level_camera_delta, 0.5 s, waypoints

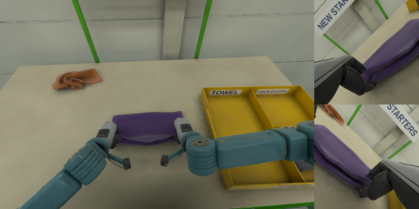R 80 526 265, -1 98 20, -6 -20 98, 6, tips 16 30 124, 21 51 126, 4 51 125. L -156 526 248, -1 98 20, 7 20 -98, 7, tips 15 -32 124, 21 -54 124, 4 -54 125. Base. Head -5 52. Camera 554, 0 79 62, 100 0 0

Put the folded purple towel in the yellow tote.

R499443528476500499494t501518495i499487494m501495498 L498442529476500498493t501485495i500510497m501507498 B500500500 E501500
